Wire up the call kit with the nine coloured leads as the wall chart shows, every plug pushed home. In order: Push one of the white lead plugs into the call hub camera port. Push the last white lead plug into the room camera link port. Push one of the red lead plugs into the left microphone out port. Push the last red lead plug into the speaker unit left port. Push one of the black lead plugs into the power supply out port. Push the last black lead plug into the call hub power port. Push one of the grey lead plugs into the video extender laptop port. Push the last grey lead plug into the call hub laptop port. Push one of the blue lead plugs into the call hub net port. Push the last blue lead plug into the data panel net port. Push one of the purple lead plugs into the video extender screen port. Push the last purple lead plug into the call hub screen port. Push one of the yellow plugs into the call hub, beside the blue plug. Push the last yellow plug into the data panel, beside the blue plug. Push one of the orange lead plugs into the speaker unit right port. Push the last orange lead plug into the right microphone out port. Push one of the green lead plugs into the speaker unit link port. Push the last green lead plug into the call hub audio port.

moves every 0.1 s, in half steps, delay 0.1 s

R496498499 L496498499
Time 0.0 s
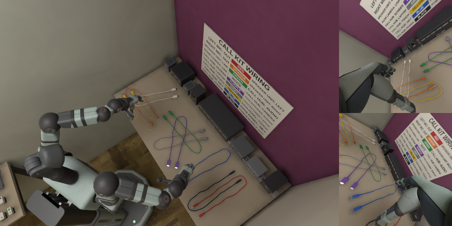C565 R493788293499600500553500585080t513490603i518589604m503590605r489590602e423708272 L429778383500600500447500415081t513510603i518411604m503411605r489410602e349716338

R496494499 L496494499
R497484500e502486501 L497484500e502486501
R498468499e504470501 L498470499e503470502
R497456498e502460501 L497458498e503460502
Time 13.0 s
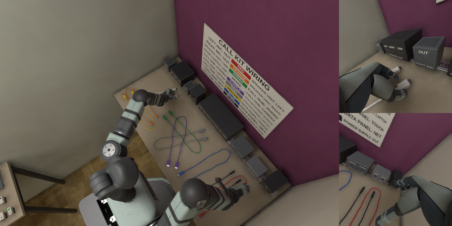C565 R557804278495598520597500523080t513490603i518589604m503590605r489590602e502696263 L476850439549586510518500402018t513482605i513439606m505464563r491466555e441747381

L499508497
L499508497
L499508497
L499498497
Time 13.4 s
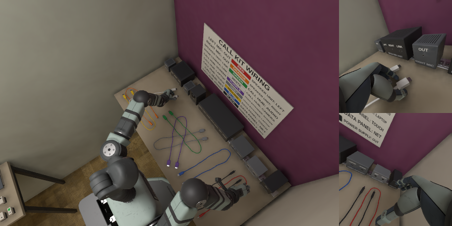C565 R557804278495598520597500523080t513490603i518589604m503590605r489590602e502696263 L476852439549586510518501402018t513482605i513439606m505464563r491466555e441749380

L499496497
Lt499501500
hold
hold
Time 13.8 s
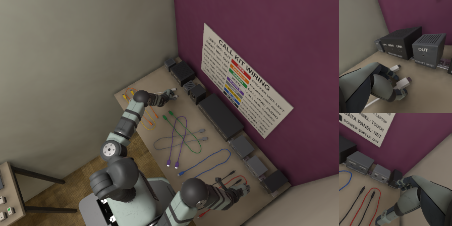C565 R557804278495598520597500523080t513490603i518589604m503590605r489590602e502696263 L476852439549586509518500402018t513482605i513439606m505464563r491466555e441749380

hold
Lt499498500i499502500
Lt500495500i500506500
Lt500495500i500506500
Lt500495500i500506500
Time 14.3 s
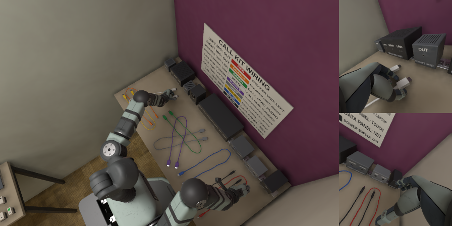C565 R557804278495598520597500523080t513490603i518589604m503590605r489590602e502696263 L476852439549586510518500402016t513480605i513441606m505464563r491466555e441749380

Lt500495500i500506500
Lt500496500i501506500
Lt500495500i501507500
Lt500494498i501507497m500500499
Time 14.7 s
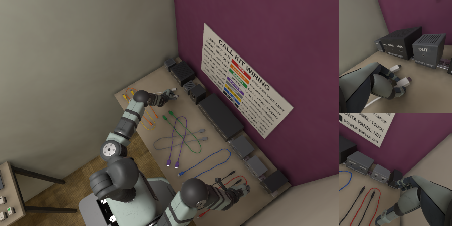C565 R557804278495598520597500523080t513490603i518589604m503590605r489590602e502696263 L476852439549586510518500402008t513476605i513447606m505464563r491466555e441749380

Lt501483494i502517493m500500498r500500498
Lt503474489i505525487m500500497
Lt503472488i505526487r500500497
Lt503472488i505527487m500500497
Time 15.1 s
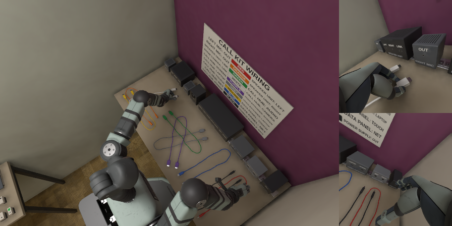C565 R557804278495598520597500523080t513490603i518589604m503590605r489590602e502696263 L476852439549586510518500402005t513474604i513450605m505463561r491466554e441749380

Lr500500498
Lm500500497r500500498
Li505527486r500500498
hold
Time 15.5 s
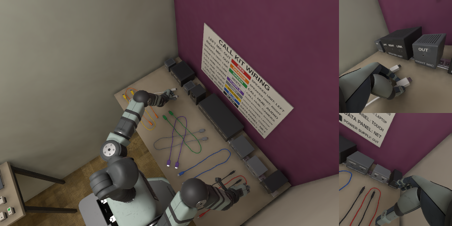C565 R557804278495598520597500523080t513490603i518589604m503590605r489590602e502696263 L476852439549586510518500402005t512474604i514450606m505463558r491466552e441749380

Lm500500497r500499498
hold
hold
L499492497t504472488m500499498r500499498
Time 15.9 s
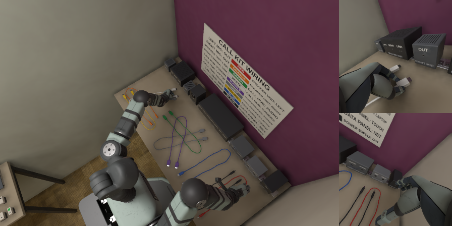C565 R557804278495598520597500523080t513490603i518589604m503590605r489590602e502696263 L476852439549586510518500402005t512474604i513450605m505463555r491465549e441749380

L500482496
L505464489500498500500
L512448477500496500500
L530444450500490500500
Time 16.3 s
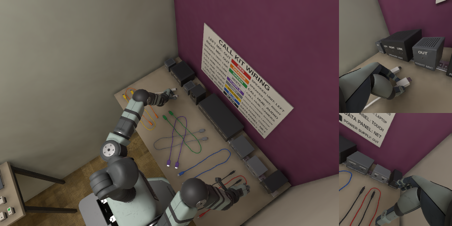C565 R557804278495598520597500523080t513490603i518589604m503590605r489590602e502696263 L477849439549586510519500402005t512474604i513450605m505462553r491464547e441745380

L546452425500484500500
L558468407500480500500
L561484394499478502500
L561492387499474502500
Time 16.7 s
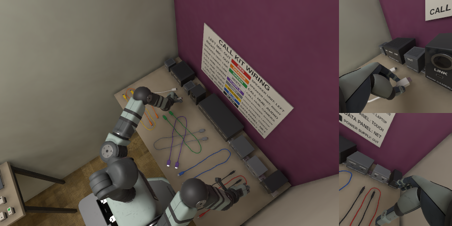C565 R557804278496598520597500523080t513490603i518589604m503590605r489590602e502696262 L486839425548586515529500404005t512474604i513450605m505462553r491464547e447735376

L556498384500472500500
L548500381502470501500
L542500384502468501500
L537506410500472500500
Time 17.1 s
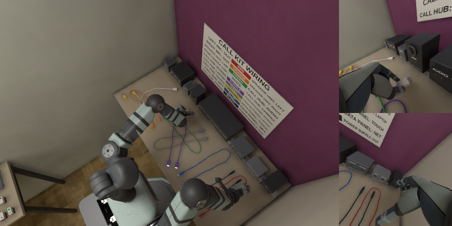C565 R557804278495598520597500523080t513490603i518589604m503590605r489590602e502696263 L498838401544587523547500412005t512474604i513450605m505462553r491464547e463738365

L533514442500480500500
L531518477500488500500
L530520505
L523514512
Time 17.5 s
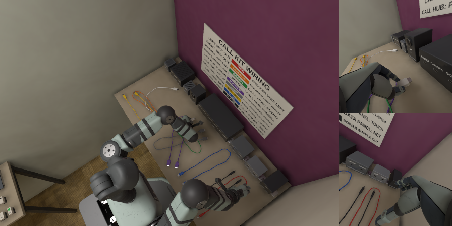C565 R557804277495598520597500523080t513490603i518589604m503590605r489590602e502696263 L505840387539587530561500421005t512474604i513450605m505462553r491464547e473745354

L513504509
L505498503t505472488i505526487
hold
hold
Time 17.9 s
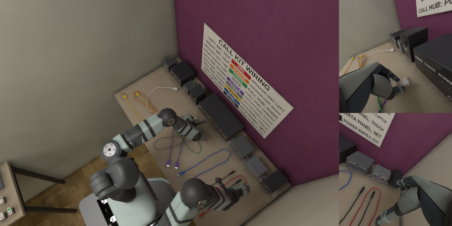C565 R557804278495598520597500523080t513490603i518589604m503590605r489590602e502696263 L509842390539587530561500421005t512474604i513450605m505462553r491464547e474747353

hold
hold
hold
L497500501
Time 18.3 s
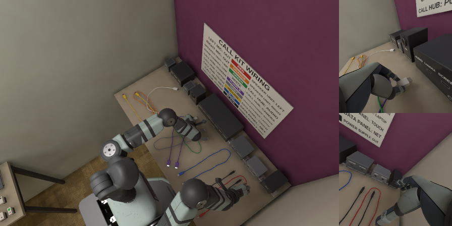C565 R557804277495598520597500523080t513490603i518589604m503590605r489590602e502696263 L509842390539587530561500421005t513474604i514450606m505462553r491464547e474747353

L496500500
hold
hold
hold
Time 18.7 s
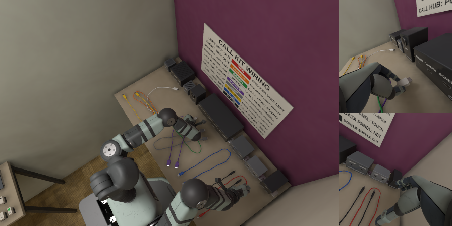C565 R557804277495598520597500523080t513490603i518589604m503590605r489590602e502696263 L509843390539587530561500421005t513474604i514450606m505462553r491464547e474748353

L508498503501498498500
L519498508502496497500
L529498514503496495500
L532498516503496495500
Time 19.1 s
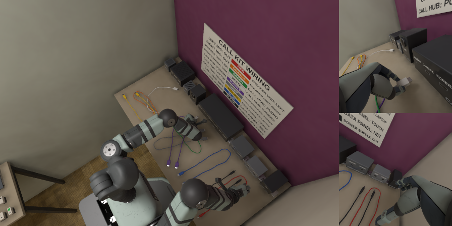C565 R557804277495598520597500523080t513490603i518589604m503590605r489590602e502696263 L511843391540586531562500422005t513474604i514450606m505462553r491464547e475749352

L529498514
L520498510
L508498505501500498500t506472488
L502498501
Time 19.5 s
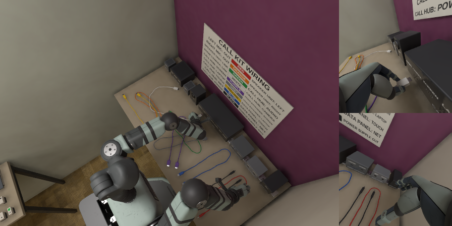C565 R557804277495598520597500523080t513490603i518589604m503590605r489590602e502696263 L517843394541585533564500423005t513474604i514450606m505462553r491464547e476752350

hold
hold
hold
hold
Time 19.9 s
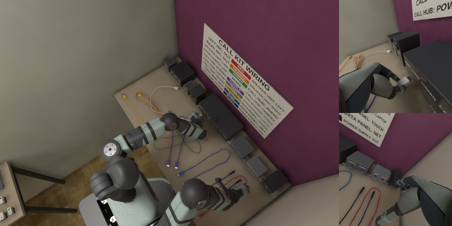C565 R557804277495598520597500523080t513490603i518589604m503590605r489590602e502696263 L518843394541585534564500423005t516474605i514450606m505462553r491464547e476753349

Lt502473488
hold
L500498500499504502500
L503498502498510503500
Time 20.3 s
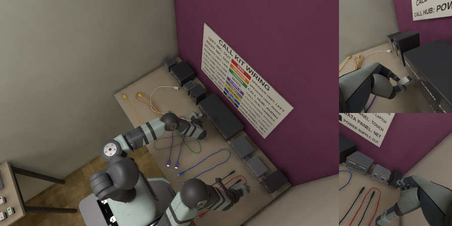C565 R557804277495598520597500523080t513490603i518589604m503590605r489590602e502696263 L518843394541585534564500423005t516474605i514450606m505462553r491464547e476753349

L507498504499510502500
L510498507499508502500
L510498507t501473487i505527486
L508498505
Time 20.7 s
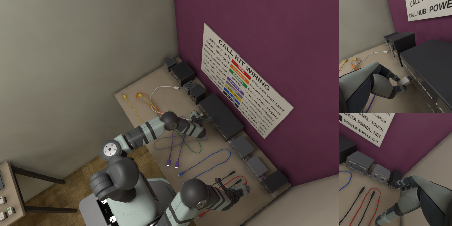C565 R557804277495598520597500523080t513490603i518589604m503590605r489590602e502696263 L520843395542586530558500419005t516474605i513450606m505462553r491464547e476752350

L505498503
L503498502
hold
hold
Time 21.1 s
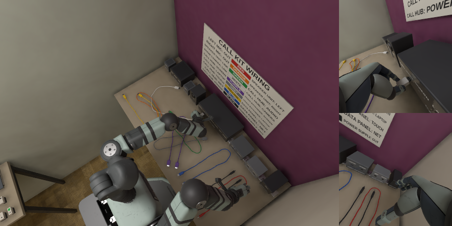C565 R557804277495598520597500523080t513490603i518589604m503590605r489590602e502696263 L521843396541586530558500419005t514474604i513450606m505462553r491464547e476753349

L504498500t503469485i507530483
L506498502t503468484i507532481
L508498503
L512496503
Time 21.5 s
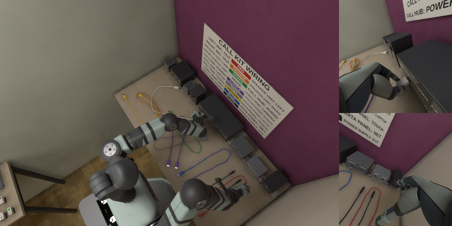C565 R557804277495598520597500523080t513490603i518589604m503590605r489590602e502696263 L521843396541586530558500419005t513473604i513450606m505462553r491464547e476753349

L517496504t505468484
L518496505
L520496506
L521498504
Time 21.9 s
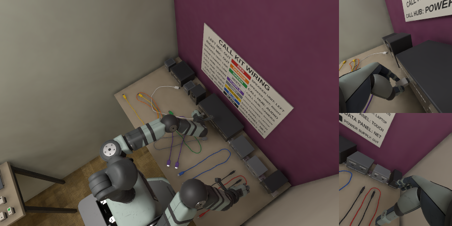C565 R556804277496598520597500523080t513490603i518589604m503590605r489590602e502696263 L522843397540587530559500419004t511473604i513449606m505462553r491464547e477755348

L524498504
hold
hold
L513498501500502496500
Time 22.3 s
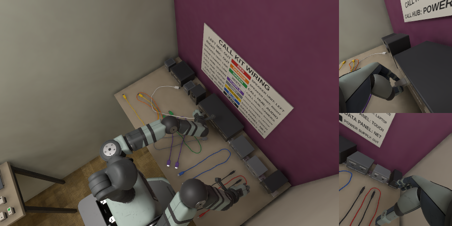C565 R556804278496598520597500523080t513490603i518589604m503590605r489590602e502696263 L523843398540587530559501419004t509471603i513448606m505462553r491464547e477756347

Lt507470485
hold
hold
L510496499500502500500t505482494i504521492
L507496497499502502500t501498500i500502500
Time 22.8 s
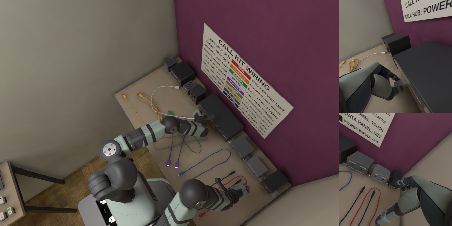C565 R556804277496598520597500523080t513490603i518589604m503590605r489590602e502696263 L524843398541586530559500419004t508471603i513448606m505462553r491464547e477756347

L502496497497502501500t500501500i499500500
L499494497497502501500i498500500
L498496496498500503500t501502500i500501499
L496494495498500503500i500501499
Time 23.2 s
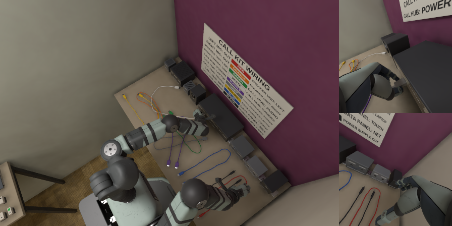C565 R557804277495598520597500523080t513490603i518589604m503590605r489590602e502696263 L524842398540588528558500419007t508472603i512444607m505462553r491464547e477754348

L494492494498500503500t500505500i500498499
L492486495t501502500i500501499m500500502r500501502
L482478488499500502500t502505501i501498499m500502503r500501504
L469468485t503506501i501496499m500501503r500502505
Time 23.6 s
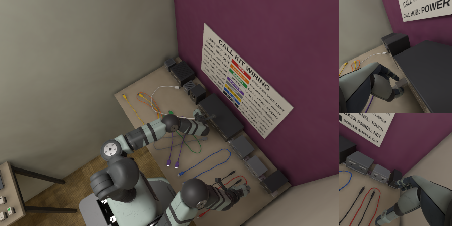C565 R557804277495598520597500523080t513490603i518589604m503590605r489590602e502696263 L523841397537589527558500419011t509476603i512443606m505462553r491465548e477753348

L450466496501504498500i500496500m500502504r500501505
L435472513503508495500m500500505r500501504
L423484545504514493500t501502500m500500505
L418498575504520493500m500499504
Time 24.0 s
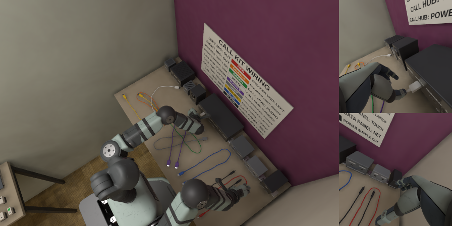C565 R557804277495598520597500523080t513490603i518589604m503590605r489590602e502696263 L514835396539588526556500417017t512481604i513439605m505464558r491466554e472741355

L416506593502524494500r500500501
L416508600499524497500
L418506602500524500500i500501500e422486554
L420502601500524500500
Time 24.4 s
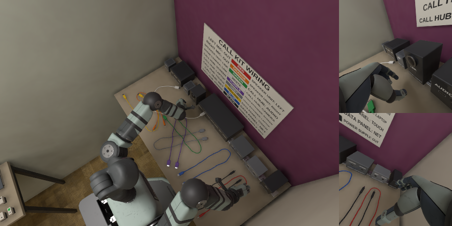C565 R557804278495598520597500523080t513490603i518589604m503590605r489590602e502696262 L496835416547586521541500409018t512482604i513439605m505464562r491467555e455735371

L420500601500524500500
L421500599500524500500
L425506594500524500500
L432510587501522498500
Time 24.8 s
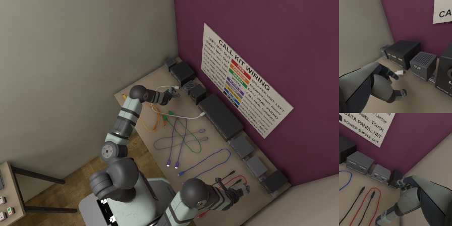C565 R557804278495598520597500523080t513490603i518589604m503590605r489590602e502696263 L479836438549586512524500403018t512482604i513439605m505463562r491467555e439735380

L449510564501518498500
L467506540500512500500
L485500516
L496498502
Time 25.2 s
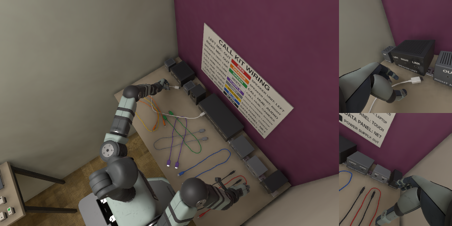C565 R557804278496598520597500523080t513490603i518589604m503590605r489590602e502696263 L468839453551586506511500401018t512482604i513439605m505463562r491467555e430743384

hold
hold
hold
hold
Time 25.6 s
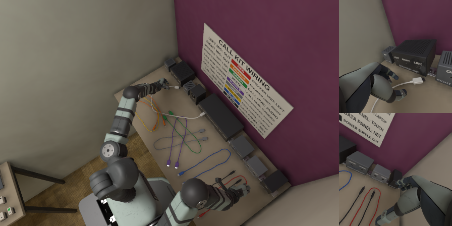C565 R557804278495598520597500523080t513490603i518589604m503590605r489590602e502696263 L467839454551586506511500401018t512482604i513439605m505463562r491467555e429744384

hold
L500496496
hold
hold
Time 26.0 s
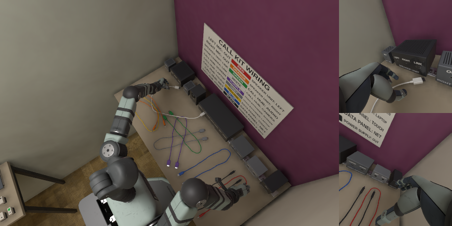C565 R557804278495598520597500523080t513490603i518589604m503590605r489590602e502696263 L467839454551586506511500401018t512482604i513439605m505463562r491467555e429744384

hold
L512506503500504500500
L530516510502510501500
L544526517502514501500
L552532522502516501500
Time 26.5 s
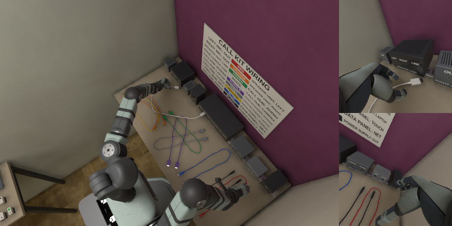C565 R557804278496598520597500523080t513490603i518589604m503590605r489590602e502696263 L470841455551586504508500400018t512482604i513439605m505463562r491467555e431748384

L544536517499514502500
L528534509500510500500
L513526501
L502520497
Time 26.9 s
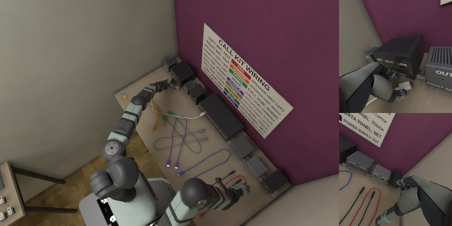C565 R557804278495598520597500523080t513490603i518589604m503590605r489590602e502696263 L480849459550587499497500400018t512482604i513439605m505463562r491467555e434766381

L499512494
L499506494
hold
hold
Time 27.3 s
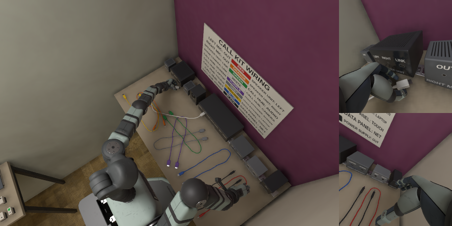C565 R557804277496598520597500523080t513490603i518589604m503590605r489590602e502696263 L480852460551586499497500400018t513482604i513439605m505463562r491467555e433773379

hold
L500498496t500498500i500504500
Lt500496500i500505500
L499496494i500506500
Lt499496500i500506500
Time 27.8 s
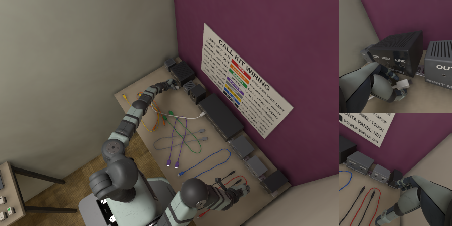C565 R557804278495598520597500523080t513490603i518589604m503590605r489590602e502696263 L480852460551586499497500400016t513481604i513442606m505463562r491467555e433773379

Lt499497500i500506500
Lt500497500i501506500
Lt500496500i501506500
Lt500497499i501505498
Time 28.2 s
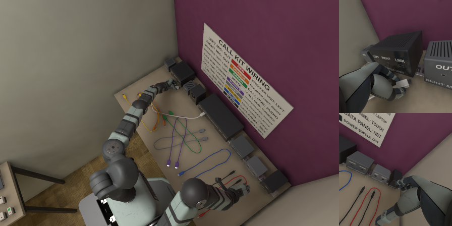C565 R557804278495598520597500523080t513490603i518589604m503590605r489590602e502696263 L480852459550586499497500400009t513477604i513448606m506463562r491467555e433772380

Lt501488497i502513495m500500498r500499498
Lt502479492i504521490m500500497r500500497
Lt502475490i504523489
Lm500500497r500500498
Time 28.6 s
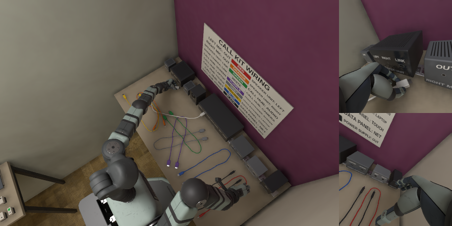C565 R557804278495598520597500523080t513490603i518589604m503590605r489590602e502696263 L480852459550586499497500400007t513476604i513451605m506463561r491466554e433772380

Lt501483495i503516494m500500497r500500498
Lt501489497i502512496r500500498
Lm500500497r500500498
L498494492r500499498
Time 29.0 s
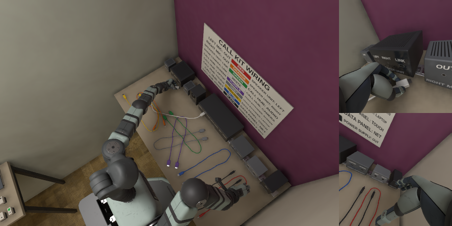C565 R557804278495598520597500523080t513490603i518589604m503590605r489590602e502696263 L480852459550586499497500400006t513475604i514450605m506463557r491466551e433772380

Lm500500498r500499498
Lm500500498r500499498
hold
hold
L498490496t502488497m500499499r500499499
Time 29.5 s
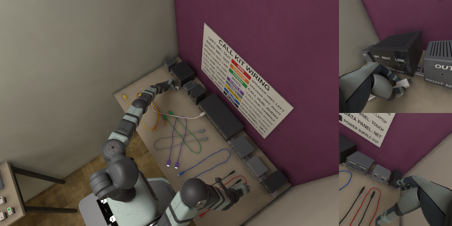C565 R557804278495598520597500523080t513490603i518589604m503590605r489590602e502696263 L480852459550586499497500400007t513476604i514450605m506463554r491465548e434770380

L497482493
L494462484500498500500
L491448470500494500500
L503444447500486500500t501486496i501513495
